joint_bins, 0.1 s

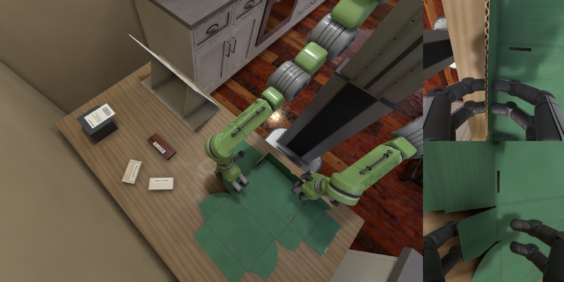R joints 6 16 33 31 54 -99 -68, 574 -151 831, 1 40 -92, 3 92 40, 46, tips 18 -31 131, 18 31 130, -18 31 131, -18 -31 131. L joints -16 -20 48 65 54 -122 -122, 390 55 841, -15 -17 -97, 99 -3 -15, 0, tips 18 4 129, 18 -11 129, -18 -11 130, -18 3 128. Torso joints 810. Base. Camera 767 -116 1625, -31 -27 -91, -69 73 2

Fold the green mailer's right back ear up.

119 123 135 132 118 126 141 93 128 128 128 128 128 128 128 128 128 128 128 128 127 129 127 127 126 129 129 0 128 128 128 128 128 128 128 128 128 128 129 129 128 128 128 128
